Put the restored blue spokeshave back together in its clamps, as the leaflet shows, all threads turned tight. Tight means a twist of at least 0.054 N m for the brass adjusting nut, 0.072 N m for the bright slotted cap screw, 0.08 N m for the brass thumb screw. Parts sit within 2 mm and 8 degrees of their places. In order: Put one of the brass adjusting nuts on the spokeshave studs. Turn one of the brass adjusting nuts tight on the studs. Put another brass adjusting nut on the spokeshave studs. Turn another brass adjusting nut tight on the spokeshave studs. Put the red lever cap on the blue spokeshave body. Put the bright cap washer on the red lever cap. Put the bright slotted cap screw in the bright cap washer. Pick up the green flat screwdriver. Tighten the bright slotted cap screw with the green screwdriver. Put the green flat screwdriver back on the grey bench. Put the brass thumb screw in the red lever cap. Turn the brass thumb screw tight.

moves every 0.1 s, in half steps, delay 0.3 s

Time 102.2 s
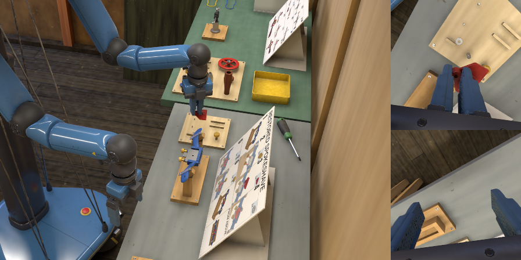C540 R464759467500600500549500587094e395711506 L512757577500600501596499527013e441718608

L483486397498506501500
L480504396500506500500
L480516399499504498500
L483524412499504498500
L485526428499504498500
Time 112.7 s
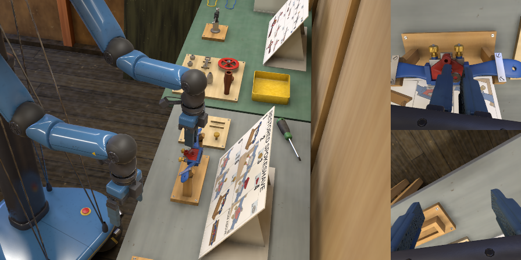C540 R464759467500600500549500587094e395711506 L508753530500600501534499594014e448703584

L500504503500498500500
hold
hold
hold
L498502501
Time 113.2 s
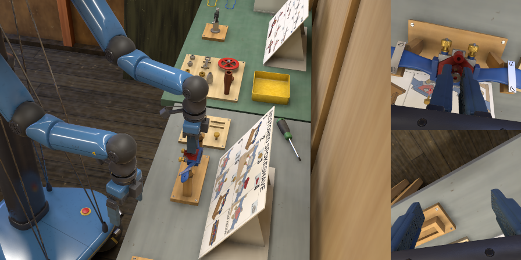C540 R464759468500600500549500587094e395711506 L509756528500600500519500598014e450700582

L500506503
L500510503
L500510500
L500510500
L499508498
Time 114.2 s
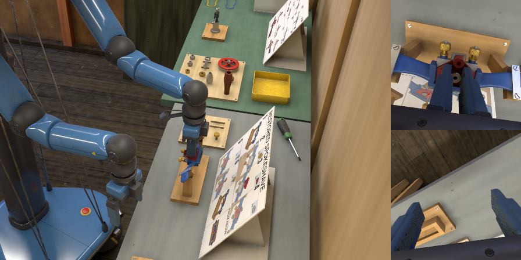C540 R464759467500600500549500587094e395711506 L509760528500600500519500598014e450701582

hold
L500500500500500500510
L500500500500500500506
hold
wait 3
L498496501
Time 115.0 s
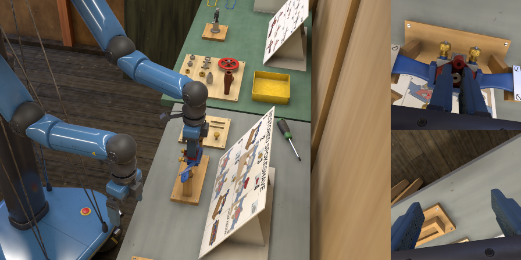C540 R464759467500600500549500587094e395711506 L509760528500600500519500598015e450701582

L498488501
L500478503500498500500
L499468516500490500500
L503462536500480500500
L504470568500472500500
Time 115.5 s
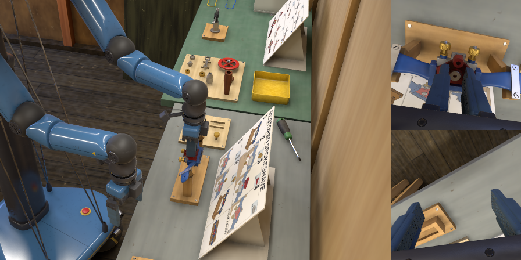C540 R464759467500600500549500587094e395711506 L509758528500600500519500598020e450701582

L506478596500466500500
L506486609501462502500
L508494612501460502500
L513514609500458500500
L517536601500456500500
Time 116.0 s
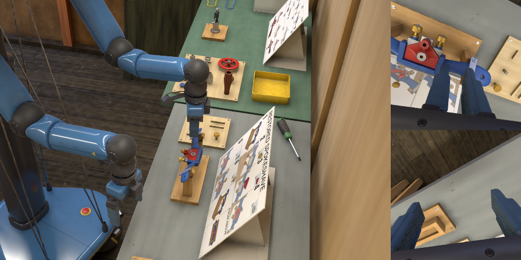C540 R464759467500600500549500587094e395711506 L510750545500600500495500600020e447707590

L521562580501456502500
L525582559503458500500
L525586542502464499500
L522576528500472500500
L515556519500480500500
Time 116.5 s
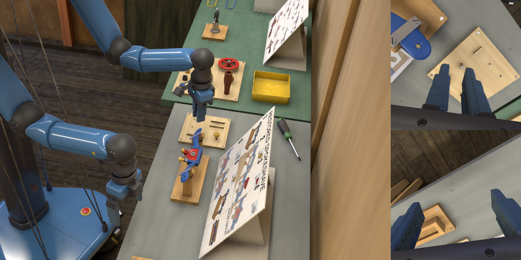C540 R464759468500600500549500587094e395711506 L515758570500600499459501591020e444715605

L510532513500488497500
L504512505
L500502500500498500500
hold
hold
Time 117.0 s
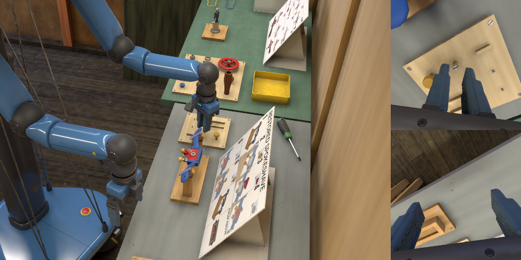C540 R464759467500600500549500587094e395711506 L520776578500600500437500578020e446715608

L500512500
L502526499
L500528500
L500522500
L500512500
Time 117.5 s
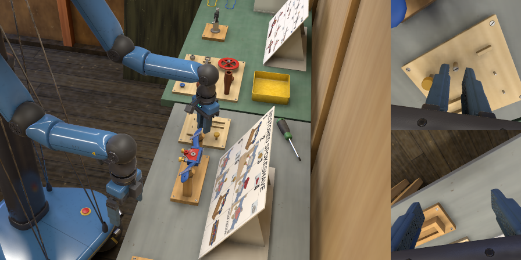C540 R464759467500600500549500587094e395711506 L520778578500600500437500578020e446715608

hold
hold
L498500501500502500486
hold
hold
hold
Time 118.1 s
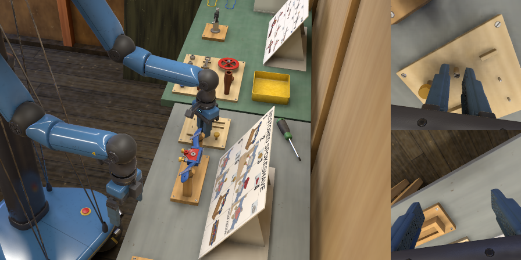C540 R464759467500600500549500587094e395711506 L520782578500600500437500578020e447714607

hold
hold
hold
L500498500500498500497
hold
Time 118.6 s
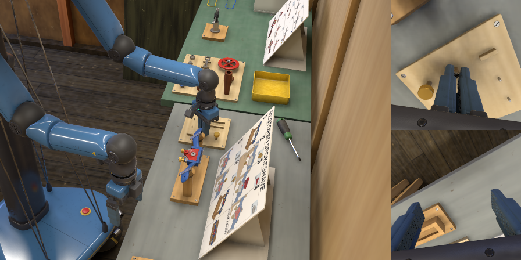C540 R464759467500600500549500587094e395711506 L520782578500600500438500578008e446714607

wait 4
L500496500
hold
hold
L500486500
L500474500
L499462498499502498500
L498458497500506500500
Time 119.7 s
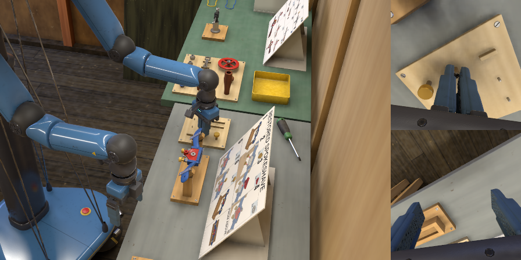C540 R464759467500600500549500587094e395711506 L520782578500600500437500578008e446714607

L497444490500516500500
L498430478500524500500
L495416464500530500500
L494408449500536500500
L494416434501540502500
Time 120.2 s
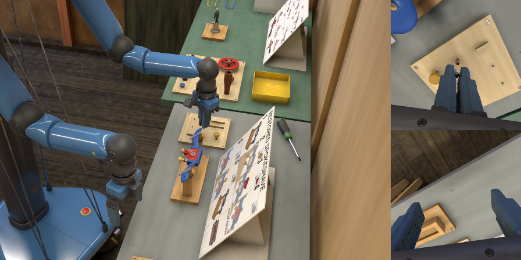C540 R464759467500600500549500587094e395711506 L520771577500600500442501581008e446715607

L496430417501540502500
L494456404500538500500
L488480396500538500500
L479502395500538500500
L472514398499538498500
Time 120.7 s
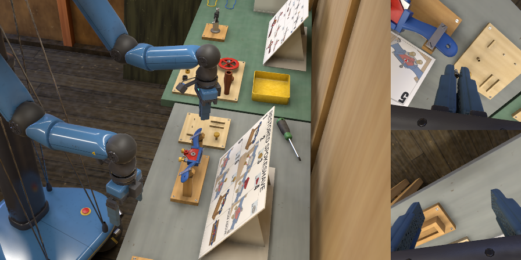C540 R464759468500600500549500587094e395711506 L518747558500600500476500597008e451709598

L469524410499534498500
L473528430498530501500
L483528462498520501500
L496524488499510498500
L500516500499504498500
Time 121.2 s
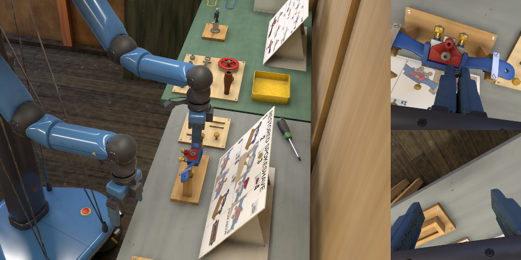C540 R464759467500600500549500587094e395711506 L511750531500600500512500599008e451701584

L500506503
hold
hold
hold
L498502501
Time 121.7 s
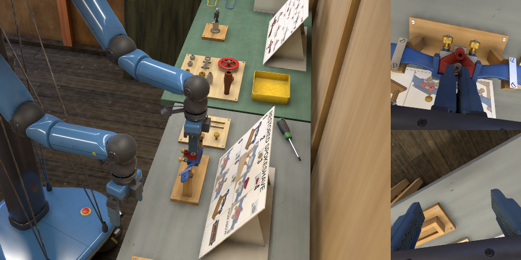C540 R464759468500600500549500587094e395711506 L510755528501600500519500598008e450700581

L500506503
L500508503
L498508501
L500506500
L500504500
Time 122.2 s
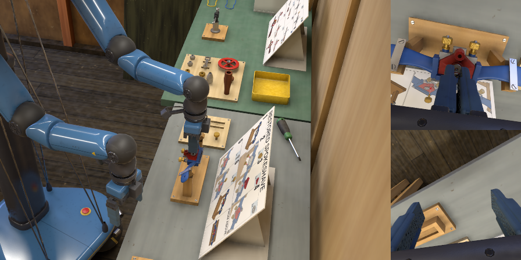C540 R464759467500600500549500587094e395711506 L510756528501600499519500598008e450700581

L500506500
L500508500
L500508500
L500506500
L500504500
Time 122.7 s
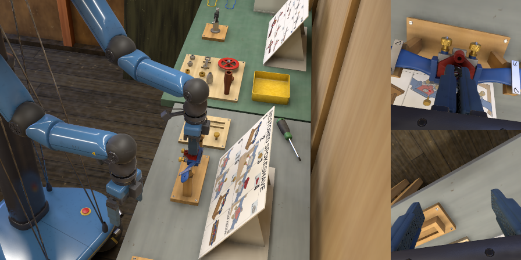C540 R464759467500600500549500587094e395711506 L510758528501600500519500598008e450700582

hold
hold
hold
L500502500501500502507
hold
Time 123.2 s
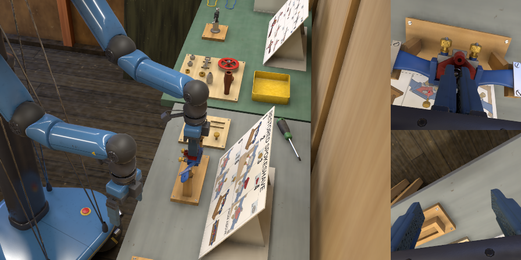C540 R464759468500600500549500587094e395711506 L510759528501600500519500598008e450700581

hold
hold
hold
hold
L498492501
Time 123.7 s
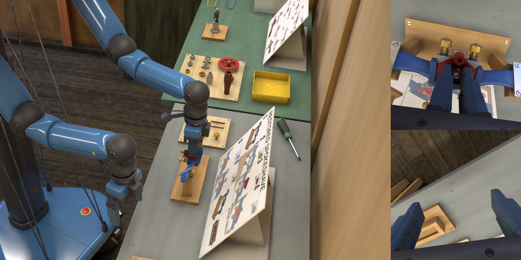C540 R464759467500600500549500587094e395711506 L510759528500600500519500598015e451699581

L498480501
L499472508499488498500
L500466526495464496500
L499470551494440495500
L497480581492426496500
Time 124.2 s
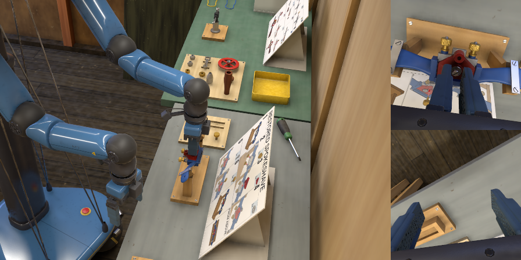C540 R464759467500600500549500587094e395711506 L510757528500600500518500598015e451700581

L496488599490420497500
L496492606490416497500
L496494606489414499504
L495496608486414498500
L495496605484416499508
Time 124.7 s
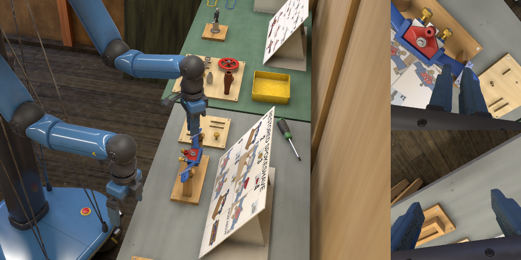C540 R464759467500600500549500587094e395711506 L510751545505600494464507593015e444711594

L495498605484418502500
L496498606482416503511
L495498605482416503500
L495498605481418505505
L495498605479420506500
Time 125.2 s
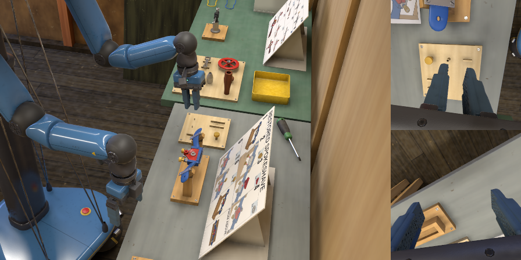C540 R464759467500600500549500587094e395711506 L509749577514598487405517527026e433721611

L494498603478420507504
L496498602478420507500
L497498594479428509500
L496500579481440507500
L497500558486456505503
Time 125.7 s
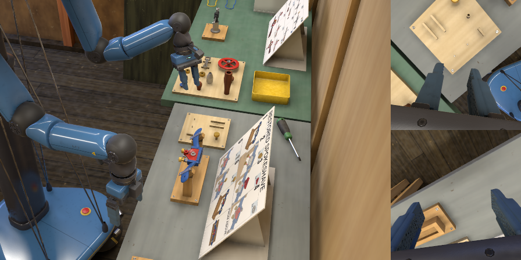C540 R464759467500600500549500587094e395711506 L508749607521596481415508448035e424726623

L498500537491472505500
L499498518497484502500
L501500507500494500500
L500500500500500500500
hold
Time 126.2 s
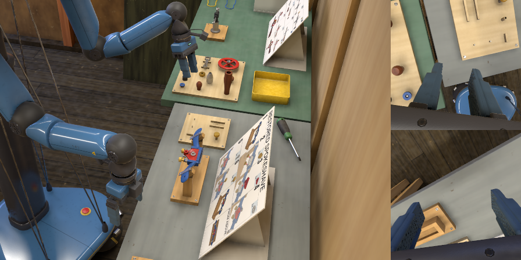C540 R464759468500600500549500587094e395711506 L507748624525594477446494416038e420727628

hold
B500501498
B500506490
B501512479
B502517468
B502522458
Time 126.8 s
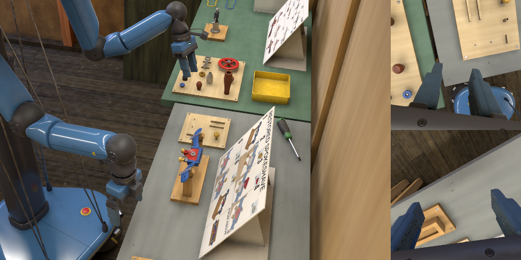C540 R464759467500600500550500587094e395711506 L507748624525594477447494415038e420727628

B502528449
B503532442
L500500503 B504535435
B505538429
B505540426
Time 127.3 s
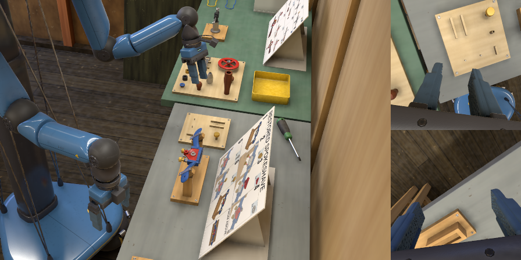C540 R452759462500600500561500579094e389711510 L517748611522594474436494423038e432727628

B505540424
B505540424
B505540425
B504539428
B504536433
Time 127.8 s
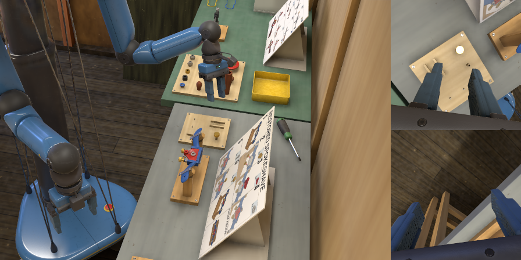C540 R428759457500600500580500560094e380711520 L531748583514594469417494444038e453727622

B504533439
B503529446
B502524454
B502519464
B501514475
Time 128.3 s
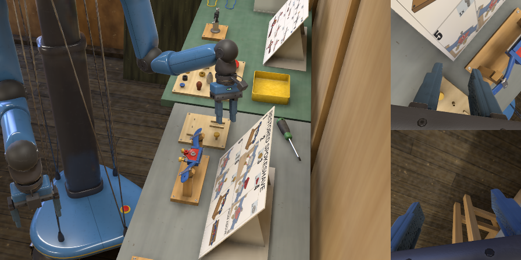C540 R404759459500600500593500536094e375711533 L537748553505594466405494468038e472727611

B500508486
hold
hold
hold
hold
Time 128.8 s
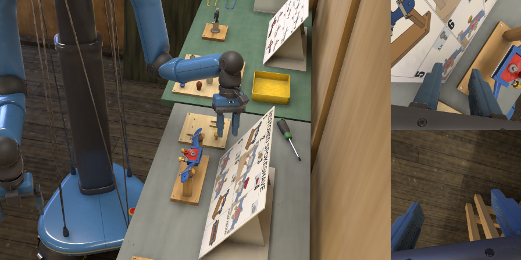C540 R394759462500600500597500524094e373711539 L537749538501594466402494480038e480727604

hold
hold
L506502511
L511502527503500500500
L522504548506500501500
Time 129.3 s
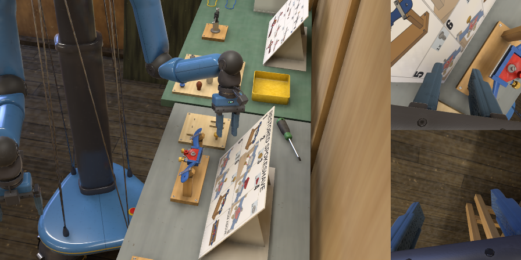C540 R393759462500600500597500524094e373711539 L536748538501594466402494480038e480727604

L533508568508500501500
L543512585513500500500
L553516591513500500500
L565524587513500500500
L574530576514500499503
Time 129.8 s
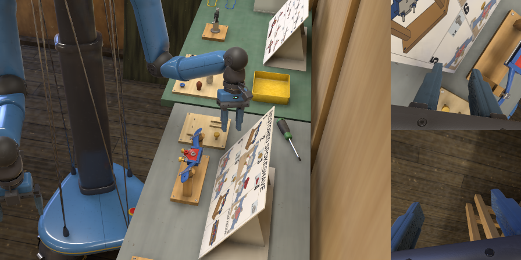C540 R393759462500600500597500524094e373711539 L541750549501595470402494480038e480727606

L582538563514500499500
L586542552514500499500
L591546543514498499500
L594548536513498500500
L593548532513500500500
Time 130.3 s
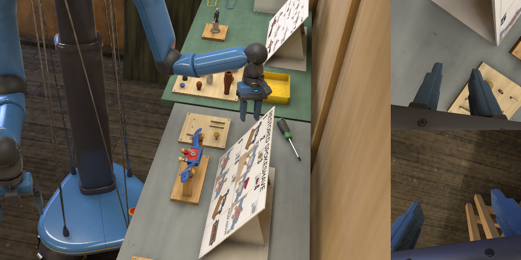C540 R393759462500600500597500524094e373711539 L560757571500598482402496479038e489725608

L592548530514500499503
L585544525512500499500
L573538522509500498500
L551526514508500497500
L531514507
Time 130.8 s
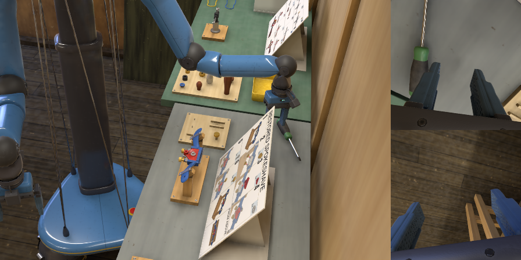C540 R393759462500600500597500524094e373711539 L583770580499600493402497479044e509716605

L514504502
L504498502502500499500
L500498500
hold
hold
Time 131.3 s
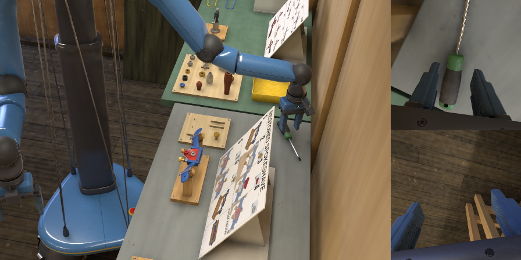C540 R393759462500600500597500524094e373711539 L598778584500600499402500478044e521708603

hold
L500502500
hold
hold
hold
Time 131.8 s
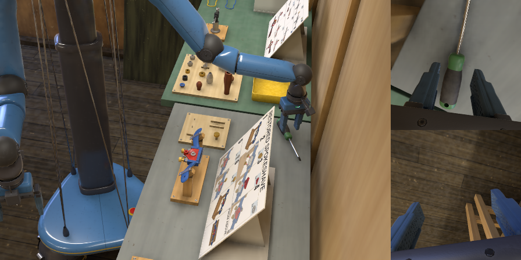C540 R393759462500600500597500524094e373711539 L598778584500600500402500478044e521707603

L499510498
L499524498
L502534499
L502536499499502498500
L500530500
L498524501
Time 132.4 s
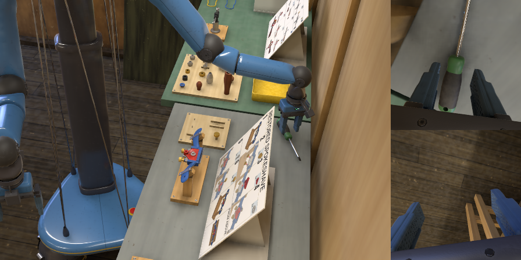C540 R393759462500600500597500524094e373711539 L598781584500600500402500478044e522707603

L500512500
hold
hold
L498500501500500500460
L498500501500500500460
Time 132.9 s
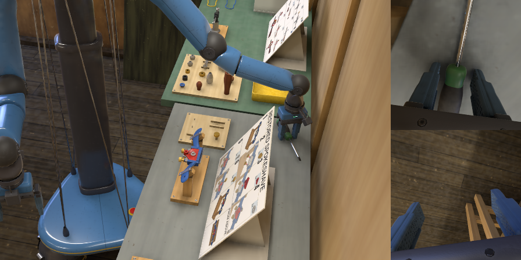C540 R393759462500600500597500524094e373711539 L598788584500600500402500479044e524705602

L500500500500500500460
hold
L500498500500500500469
hold
hold
hold
